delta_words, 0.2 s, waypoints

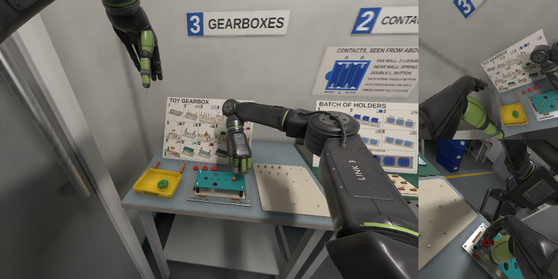R 118 371 430, 2 100 -2, 11 -2 -99, 16, tips 15 32 124, 24 63 125, 6 64 125, -10 43 56, -22 42 51. L -139 54 397, 1 100 -1, 9 -1 -100, 96, tips 15 12 123, 21 -106 124, 4 -106 125, -13 -107 121, -28 -104 102. Base. Camera 444, 0 50 87, 100 0 0

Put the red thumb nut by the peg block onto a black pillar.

R right 1 down 1 tipaway 0 close 15t502520493i498490497m500489495r500500500l501499501 L right 0t500499500i500500500m500500500r500501500l500501500 B500500500
